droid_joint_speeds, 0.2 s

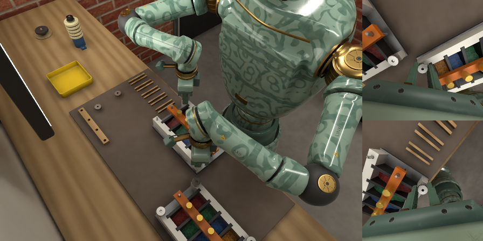R joints 82 35 -78 136 -146 126 96, 338 -114 886, 0 0 -100, -69 -73 0, 24. L joints 82 28 -73 107 121 -128 -102, 468 94 887, 0 0 -100, -68 -73 0, 23. Torso joints 252. Base. Camera 738 325 1597, -37 -43 -82, -76 65 1

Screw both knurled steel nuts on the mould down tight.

[-0.03, 0.01, 0.02, 0.02, -0.05, 0.04, 2.02, 0.84, -0.26, -0.10, 0.30, -0.02, 0.10, -0.46, -1.83, 0.84, 0.002, 0.000, 0.000, 0.00]
